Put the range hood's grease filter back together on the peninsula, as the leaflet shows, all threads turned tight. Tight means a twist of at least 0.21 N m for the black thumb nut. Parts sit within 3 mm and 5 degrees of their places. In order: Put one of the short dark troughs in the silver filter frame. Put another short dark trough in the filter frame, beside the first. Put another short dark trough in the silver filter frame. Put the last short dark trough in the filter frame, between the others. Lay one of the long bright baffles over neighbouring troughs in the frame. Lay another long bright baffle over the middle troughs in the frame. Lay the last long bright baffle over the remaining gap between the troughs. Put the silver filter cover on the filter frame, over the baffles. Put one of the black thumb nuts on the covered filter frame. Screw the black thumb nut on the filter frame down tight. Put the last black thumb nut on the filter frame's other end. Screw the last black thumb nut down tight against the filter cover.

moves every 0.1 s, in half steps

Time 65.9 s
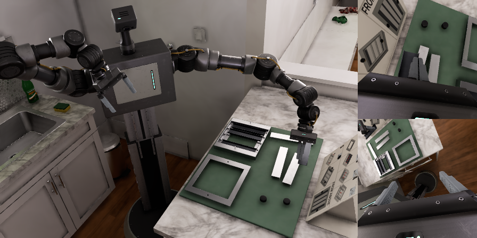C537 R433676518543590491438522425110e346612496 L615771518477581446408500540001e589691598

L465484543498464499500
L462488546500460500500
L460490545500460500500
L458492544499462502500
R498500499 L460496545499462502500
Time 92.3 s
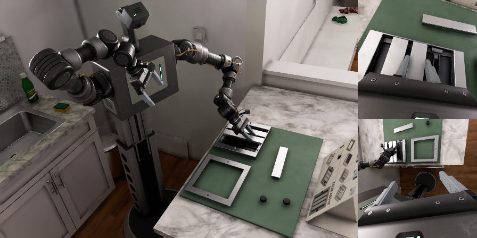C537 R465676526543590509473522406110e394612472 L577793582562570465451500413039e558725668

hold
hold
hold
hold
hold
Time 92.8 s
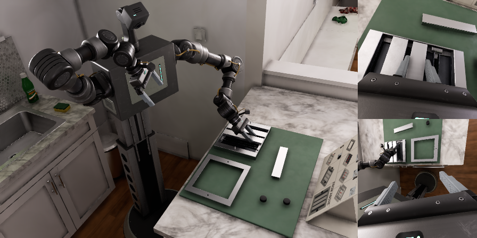C537 R465676526543590509473522406110e394612472 L577793582563570465451500413039e558725668

hold
L503500499
hold
hold
hold
L500500500500500500510
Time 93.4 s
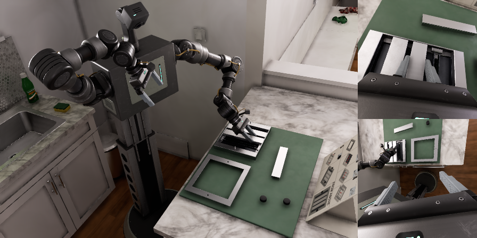C537 R465676527543590509473522406110e394612472 L577793582563570465451500413039e558725668

L500500500500500500505
hold
hold
hold
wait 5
L498498499
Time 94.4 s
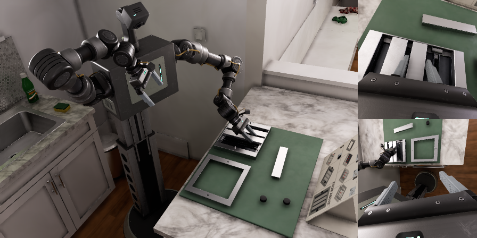C537 R465676526543590509473522406110e394612472 L577793582563570465451500413044e558725668

hold
L498500499
hold
hold
hold
L500480500
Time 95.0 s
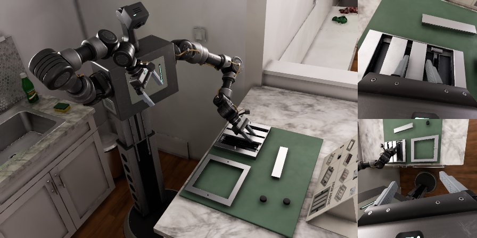C537 R465676526543590509473522406110e394612472 L577793582563570465451500413044e558726668

L501462498500502500506
L506446483500512500500
L510444467498522499500
L516450457500530500500
L518462451500538500500
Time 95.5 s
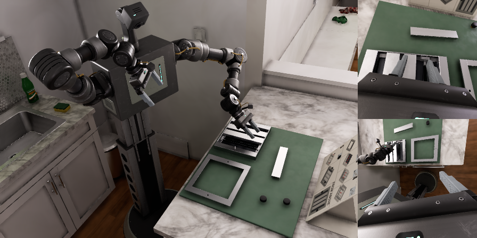C537 R465676527543590509473522406110e394612472 L579780575557569455438500422050e564714670

L520472450502540501500
L519480447501542503500
L519484449501540503500
L517486447499542502500
L517488447500542500500
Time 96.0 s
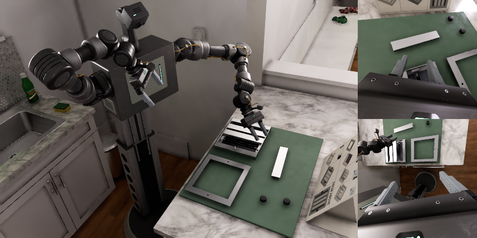C537 R465676527543590509473522406110e394612472 L584775562537569438414500449050e569706667

L517490447500540500500
L519492447500540500500
L519494447500540500500
L517496449500542500500
L517496449500542500500
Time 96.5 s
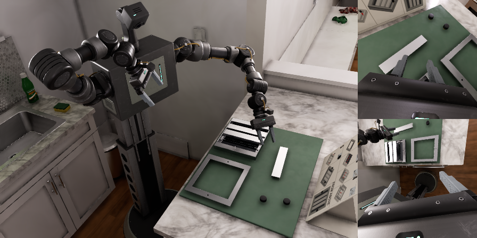C537 R465676526543590509473522406110e394612472 L589774549513570429402500482050e572706659

L518498451500540500500
L518500451500540500500
L518504451500540500500
L518504451500540500500
L517508453500540500500
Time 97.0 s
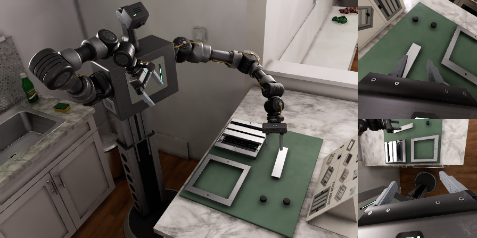C537 R465676527543590509473522406110e394612472 L594775537488569429402500518050e576708642

L517510453500540500500
L515516459500534500500
L513520464502528501500
L508526479502518501500
L503528491
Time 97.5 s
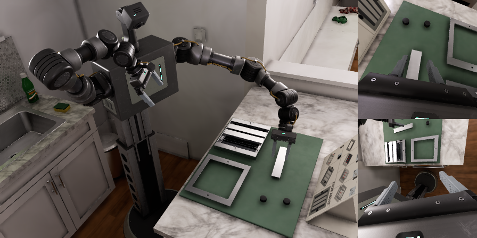C537 R465676526543590509473522406110e394612472 L597779528470569435409499541050e577706618

L501526503
L501514503
L501506503
hold
hold
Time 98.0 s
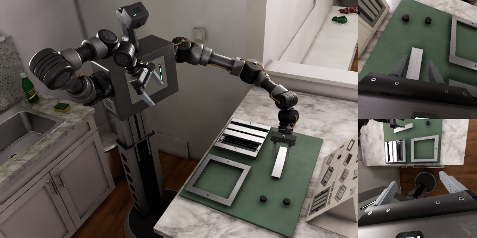C537 R465676527543590509473522406110e394612472 L597782528470570435409500541050e576708616

hold
hold
L499500502
hold
hold
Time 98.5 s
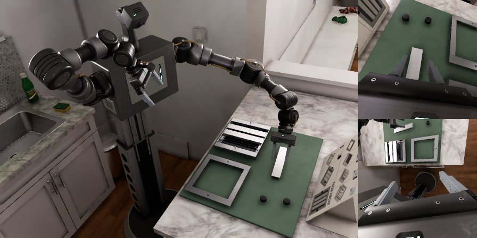C537 R465676527543590509473522406110e394612472 L597782528470570435409500541050e576708616

hold
L495514490
L490530479
L485546471
L487548472499500497500
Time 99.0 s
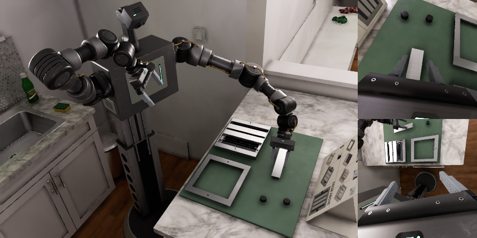C537 R465676527543590509473522406110e394612472 L595789524470569435409500541050e575710611

L491544478
L494536487
L498522495500500500500
L498510499
L500502500
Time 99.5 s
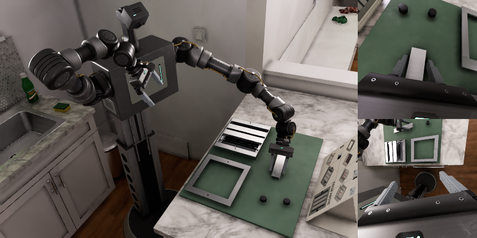C537 R465676527543590509473522406110e394612472 L594795522471570434409500541050e571714604

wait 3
L500500500500500500460
L500500500500500500460
L500500500500500500460
L500498500500500500460
L500498500500500500490
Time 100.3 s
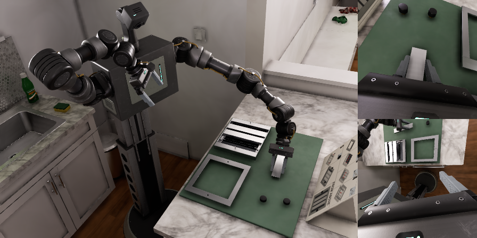C537 R465676526543590509473522406110e394612472 L594795522471570435409500541039e571714604

L500498500500500500490
L500500500500500500490
hold
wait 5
L500480500
L497460501500498500500
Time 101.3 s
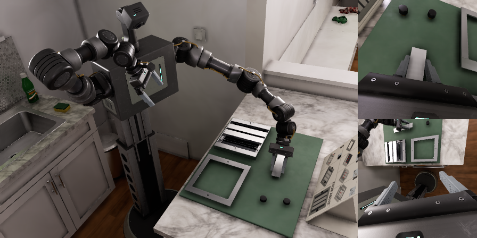C537 R465676526543590509473522406110e394612472 L594793521471569434409501541039e571714605

L496446511500490500500
L489446524500480500500
L486452533500470500500
L484462539499464502500
L480474542497460501500
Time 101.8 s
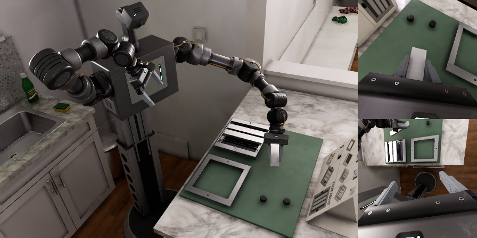C537 R465676527543590509473522406110e394612472 L591782528486570430402500519039e575713628

L481480540498460499500
L479484541500458500500
L479486539499460502500
L480490544499460502500
L482492544500460500500
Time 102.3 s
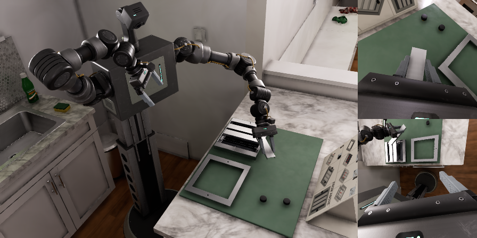C537 R465676526543590509473522406110e394612472 L586778539512569429401500483039e573714648

L482494544500460500500
L482498544500460500500
L482498544500460500500
L481500546500460500500
L481500546500458500500
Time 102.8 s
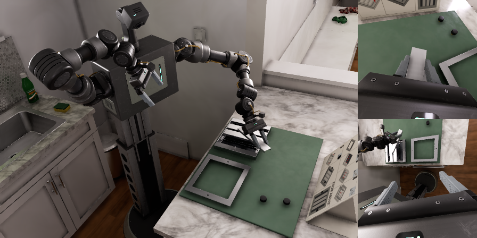C537 R465676526543590509473522406110e394612472 L582778551536569437413500450039e569715657

L480502548500458500500
L480502548501458498500
L480506548503460499500
L479508546500460500500e487522502
L480510544500460500500e488524498
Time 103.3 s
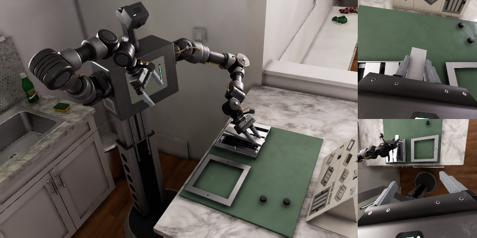C537 R465676527543590509473522406110e394612472 L577779563556569454437499422039e566720660

L483514534500470500500e494518487
L487516523500480500500e506506472
L493516514500484500500e520496450
L497520514500486500500e521498442
L502526511e509504463
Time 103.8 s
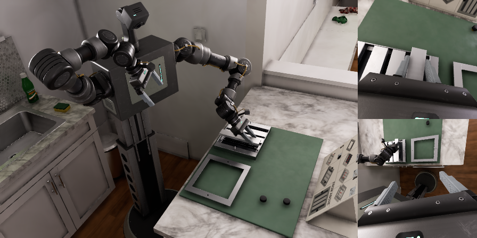C537 R465676526543590509473522406110e394612472 L574784568562569464450500413039e568721652

L502528505e496512488
L501520503
hold
L498502499
hold
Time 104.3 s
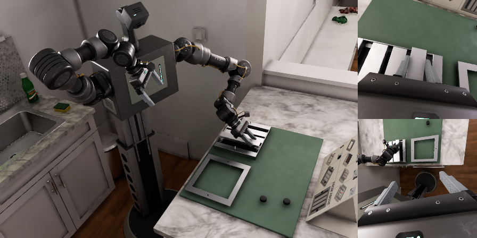C537 R465676527543590509473522406110e394612472 L574787569563569464451500413039e567723651

hold
hold
hold
hold
hold
hold
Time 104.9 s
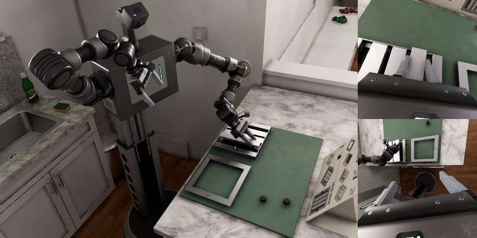C537 R465676527543590509473522406110e394612472 L574787568563569464451500413039e567723651

L499512502
L499524504502500501500
L499526504
L499518502
L499512502
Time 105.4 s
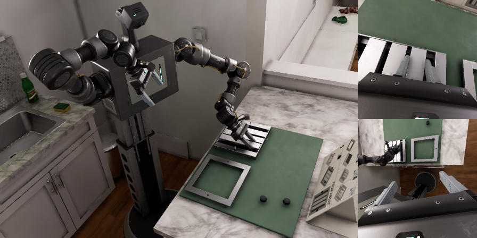C537 R465676526543590509473522406110e394612472 L574792569562570465451500413039e566725651

L500508500
L500504500
hold
hold
L499500502500500500510
L500500500500500500505
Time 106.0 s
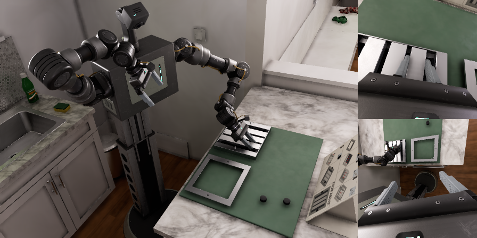C537 R465676526543590509473522406110e394612472 L574793569563569465451500413039e565725651

hold
L498500499
hold
hold
hold
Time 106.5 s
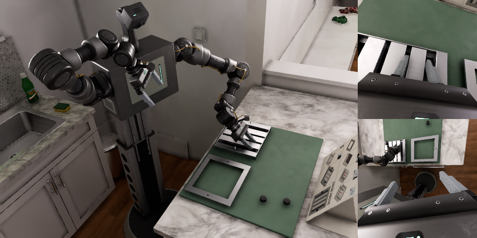C537 R465676527543590509473522406110e394612472 L574793569563570465451500413044e565726650

L500482500
L499464497
L498448482
L493440461
L488442434502500501500e488530468
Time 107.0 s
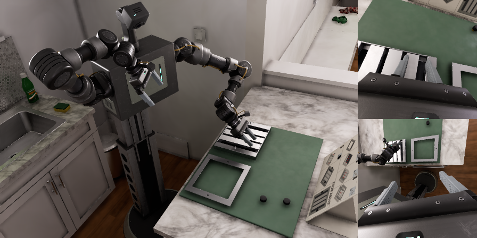C537 R465676527543590509473522406110e394612472 L573782564563570465451500413044e568723649

L483450413501500503500
L476462404
L471468398501500503500
L465474398
L454480398503500503500
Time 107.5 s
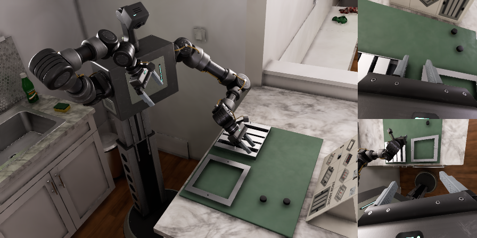C537 R465676526543590509473522406110e394612472 L566774539561572466451500413044e562735630

L449482400501500503500e479514388
L443486407501500504500e473512392
L434490412501500503500
L428492418503500503500
L422494422
